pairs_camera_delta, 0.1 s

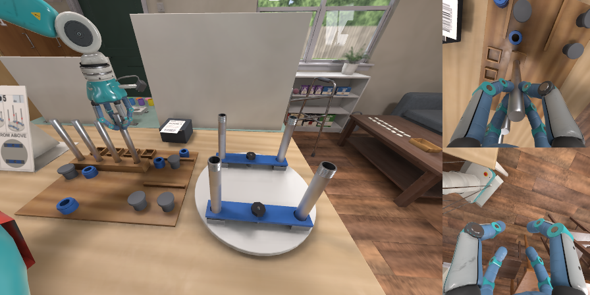R 456 56 -98, 0 81 59, 85 31 -43, 47, tips 0 -30 123, 29 0 123, 0 30 123, -30 0 123. L -298 -68 441, -1 80 60, 84 34 -44, 13, tips 0 13 123, 14 0 123, 0 -13 123, -13 0 123. Base. Head 32 36. Camera 1173, 0 -81 -59

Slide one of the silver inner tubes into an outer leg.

R: position x=+0 y=+0 z=+0 grip=-1 index index_x=+0 index_y=+0 index_z=+0 middle middle_x=+0 middle_y=+0 middle_z=+0 ring ring_x=+0 ring_y=+0 ring_z=+0 | L: position x=+23 y=-26 z=-31 grip=-13 thumb thumb_x=+0 thumb_y=-13 thumb_z=-8 index index_x=-18 index_y=+0 index_z=-11 middle middle_x=+0 middle_y=+21 middle_z=-13 ring ring_x=+20 ring_y=+0 ring_z=-12 | base forward=+0 left=+0 turn_left=+0.0
